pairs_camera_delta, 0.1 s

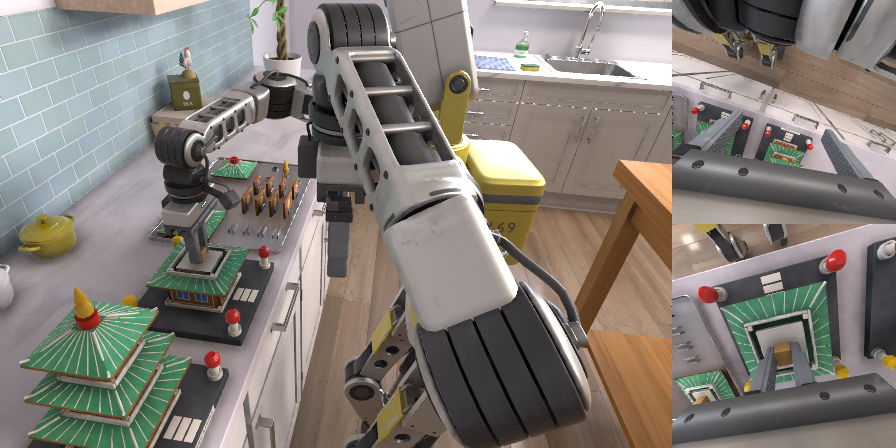R -254 52 795, -4 83 55, -14 54 -83, 21. L 2 11 498, -4 83 55, -2 55 -83, 110. Base. Camera 1516, 4 -83 -55

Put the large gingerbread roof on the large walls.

R: rotation rx=+0.1 ry=+0.0 rz=+0.0 grip=+15 | L: position x=+0 y=+0 z=+0 | base forward=+0 left=+0 turn_left=+0.0
